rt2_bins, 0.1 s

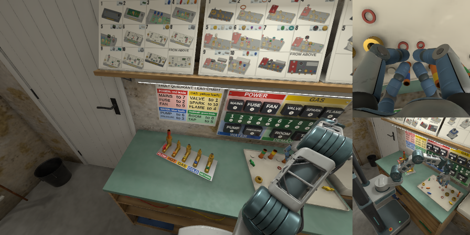R 561 -395 91, -1 0 -100, 84 55 -1, 16, tips 0 -18 157, 17 0 157, 0 17 157, -17 0 157. Base. Camera 25 179 736, 78 15 -61, 19 -98 0

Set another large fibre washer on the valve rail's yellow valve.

0 128 125 122 128 128 129 229 128 128 128 128 128 128 128 128 128 128 128 128 128 128 128
